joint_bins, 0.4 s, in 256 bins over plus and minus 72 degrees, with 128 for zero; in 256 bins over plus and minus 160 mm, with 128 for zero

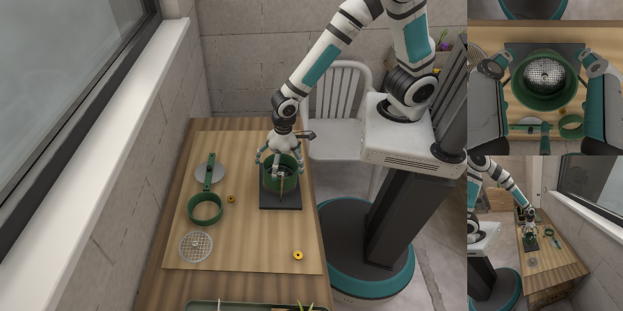R joints -32 20 124 0 36 -20, 421 227 157, 0 0 -100, 62 79 0, 150, tips 0 -83 147, 79 -26 146, 48 67 146, -49 67 146, -79 -26 147. Torso joints 728. Base. Camera 299 939 903, 28 -65 -70, -94 -33 -6

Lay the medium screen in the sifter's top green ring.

136 117 131 128 136 120 209 128 137 128 119 131 128 123 120 128 133 121 128 136 131 128 128 128 128 128
